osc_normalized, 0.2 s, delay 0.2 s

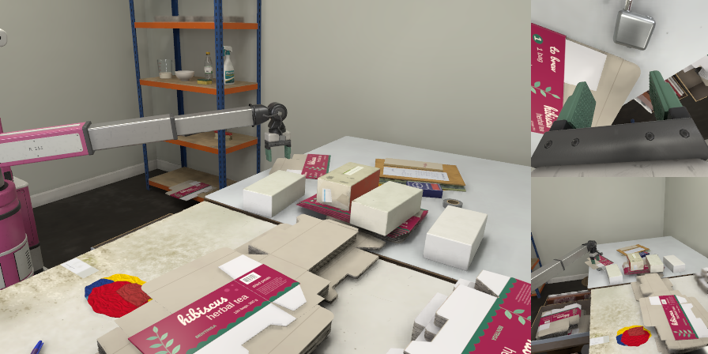R 651 842 84, 6 0 -100, -55 -83 -4, 71. Camera 1578 -505 581, -56 76 -34, 80 60 1

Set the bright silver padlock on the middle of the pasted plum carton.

[0.059, -0.109, -0.033, 0.118, 0.165, -0.215, -0.50]
